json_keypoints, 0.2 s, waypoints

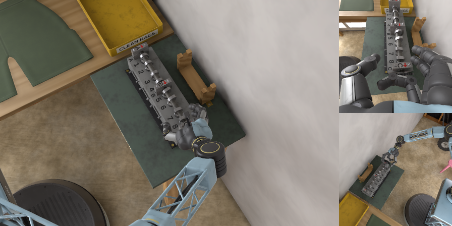R 745 -87 1009, 12 75 -66, 99 -15 2, 81, tips 0 -53 176, 30 50 178, 0 51 178, -30 -26 119. Base. Camera 457 -496 2252, 20 34 -92, 85 -53 -1
{"arm": {"points": [730.2, -176.6, 1088.0, 694.8, -79.6, 1008.4, 795.1, -94.7, 1010.1], "thumb": [0.0, -53.4, 176.2], "index": [30.3, 50.2, 178.1], "middle": [0.0, 51.3, 178.4], "ring": [-30.3, -25.5, 119.1]}, "base": [0.0, 0.0, 0.000]}

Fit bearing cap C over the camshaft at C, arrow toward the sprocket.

{"arm": {"points": [681.3, -159.4, 1106.9, 661.0, -56.0, 1030.5, 757.5, -84.7, 1032.3], "thumb": [0.0, -53.0, 176.2], "index": [30.3, 50.6, 178.1], "middle": [0.0, 51.1, 178.4], "ring": [-30.3, -25.6, 118.9]}}
